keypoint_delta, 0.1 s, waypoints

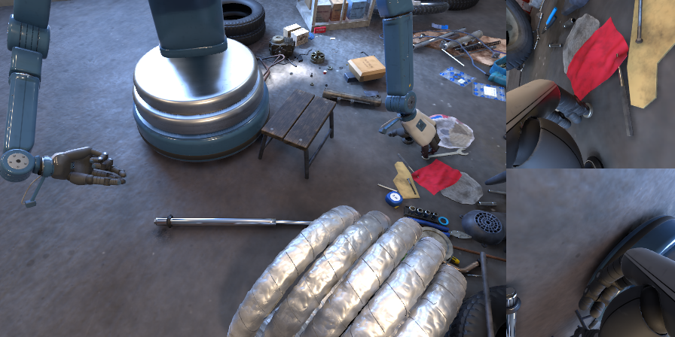R -480 814 645, 96 26 -11, -6 56 82, 25, tips 21 43 176, 34 89 178, 9 90 178, -14 57 94, -30 55 84. L 641 969 936, 15 88 46, -79 -17 59, 136, tips 21 16 175, 32 -152 176, 6 -149 178, -18 -149 173, -39 -142 148. Camera 1002, -2 77 64, 100 3 0

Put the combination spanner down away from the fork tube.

R500500499500497497500502505t500500500i499500500r500500500l500500500 L518502504500499502500501502t500500500i500492496m500500500r500500500l499496497
